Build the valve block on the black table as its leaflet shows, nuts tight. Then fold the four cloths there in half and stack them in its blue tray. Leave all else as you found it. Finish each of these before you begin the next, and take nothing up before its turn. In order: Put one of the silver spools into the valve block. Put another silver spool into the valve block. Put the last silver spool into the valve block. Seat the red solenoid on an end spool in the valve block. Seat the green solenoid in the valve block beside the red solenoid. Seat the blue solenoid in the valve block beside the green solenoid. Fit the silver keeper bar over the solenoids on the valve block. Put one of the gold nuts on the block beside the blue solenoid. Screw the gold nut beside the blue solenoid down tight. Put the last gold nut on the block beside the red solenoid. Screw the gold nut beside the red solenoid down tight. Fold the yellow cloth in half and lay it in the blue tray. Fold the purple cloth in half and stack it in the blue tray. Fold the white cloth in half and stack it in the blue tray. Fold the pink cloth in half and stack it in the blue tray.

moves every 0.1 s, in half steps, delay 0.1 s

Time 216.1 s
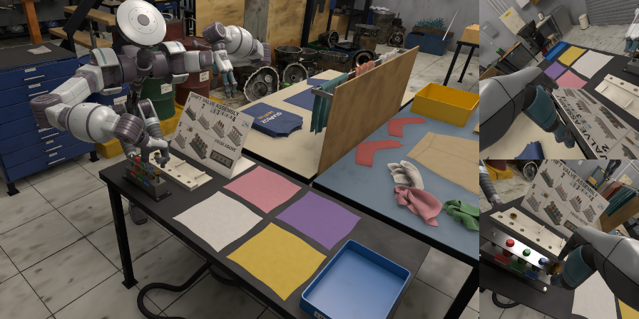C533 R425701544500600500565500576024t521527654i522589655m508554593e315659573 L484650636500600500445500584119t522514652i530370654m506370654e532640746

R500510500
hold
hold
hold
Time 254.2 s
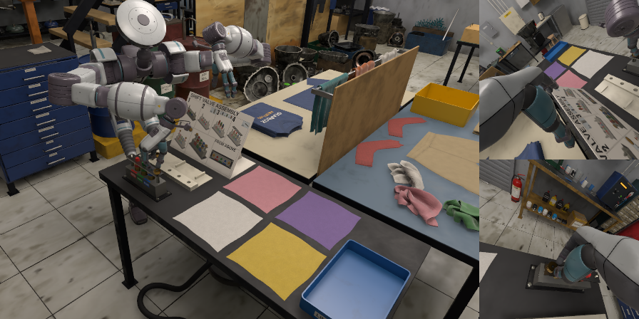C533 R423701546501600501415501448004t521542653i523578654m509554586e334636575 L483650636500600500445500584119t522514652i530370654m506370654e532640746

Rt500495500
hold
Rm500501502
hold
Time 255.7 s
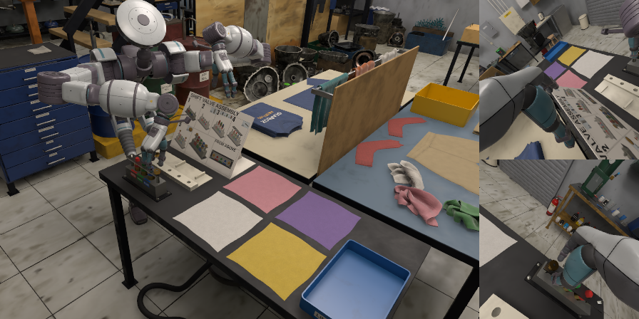C533 R423701546499600501452501412019t521531653i523585655m509554593e324635575 L483650636500600500445500584119t522514652i530370654m506370654e532640746

R502500501501434498500
R502500501501432498500
R500500500499446498500
R498500499499472498500
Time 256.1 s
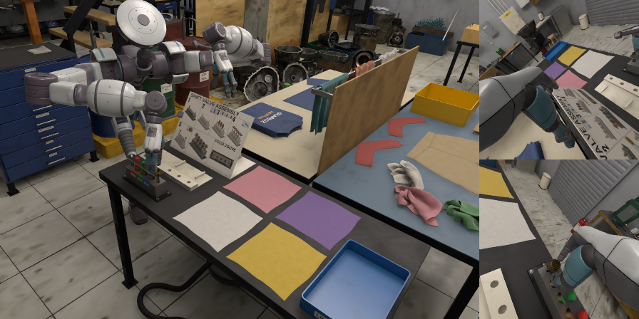C533 R424701546499600501496501400019t521531653i523585655m509554593e312637576 L484650636500600500445500584119t521514652i530370654m506370654e532640746

hold
hold
hold
hold
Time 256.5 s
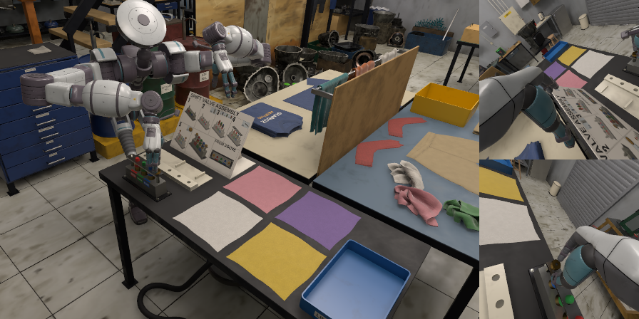C533 R424701546499600501502501400019t521531653i523585655m509554593e308638576 L484650636500600500445500584119t522514652i530370654m506370654e532640746

R500500500
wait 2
R502500501t500504500i500496500
Rt500506500i501495500
Ri501494500
R500502500t500505500i501494500
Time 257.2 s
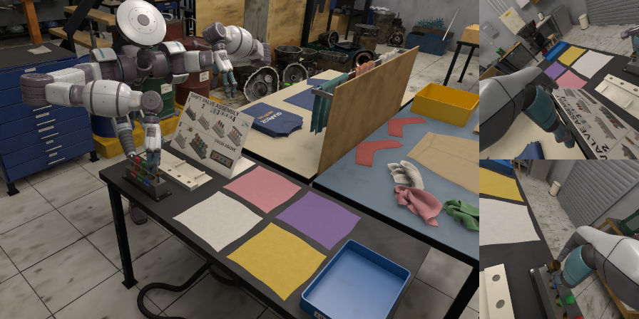C533 R424700546500600501502501400015t522534653i523584655m509554593e308638576 L484650636500600500445500584119t522514652i530370654m506370654e532640746

Rt500505500i501494500
R500502500t500505500i501493500
Rt500505500i501492500
Rt499505500
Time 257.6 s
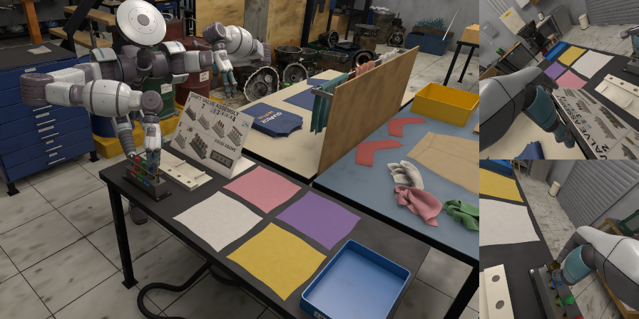C533 R424700546500600500502500400006t522540654i523579656m509554593e308638576 L483650636500600500445500584119t522514652i530370654m506370654e532640746

R500502500t499505500i500497499
Rt500505500
Rt500505500
Rt500505500
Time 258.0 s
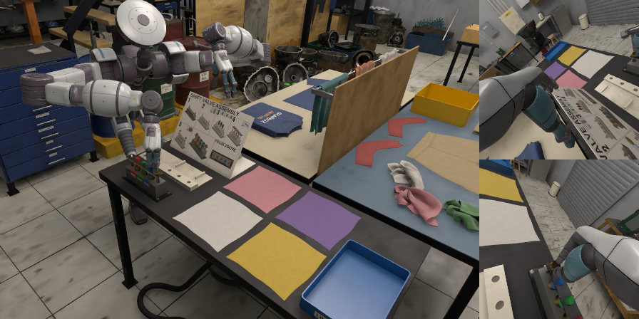C533 R424700546500600501502501400000t521546654i523578656m509554593e308638576 L484650636500600500445500584119t522514652i530370654m506370654e532640746

R498500499t500502499i501493499
Rt502511495i503483495m500500497
Rt503521491i505472490m500499496
Rt504528487i507465484m500499496
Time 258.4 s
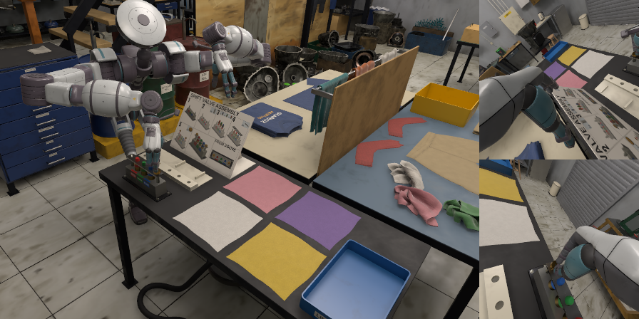C533 R424700545500600501502501400000t522552652i524576656m509554593e308638576 L484650636500600500445500584119t522514652i530370654m506370654e532640746

R501500504t502521490m500500496
R501500504i506467485m500500496
R501500502m500500496
Rt499490504i500499500m499500506
